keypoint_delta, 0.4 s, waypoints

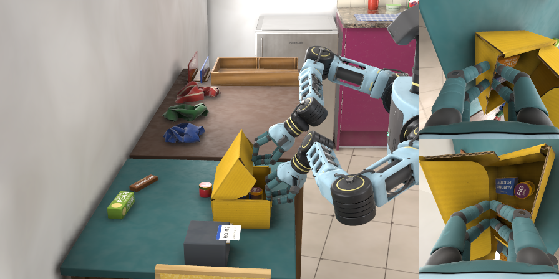R 123 727 1684, -73 68 10, 67 73 -9, 0, tips 19 -4 130, 19 8 131, -19 7 131, -19 -5 129. L 161 807 1577, -51 82 26, -85 -53 -3, 0, tips 18 8 130, 19 -6 129, -19 -5 130, -19 8 131. Base. Camera 889, -1 37 93, 100 3 0

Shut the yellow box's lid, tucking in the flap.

R479478503544544494551536493t500503499i500492496m500492496r500504499 L501499500495498499502503499t501475484i500533476m500531479r500463470 B500500500
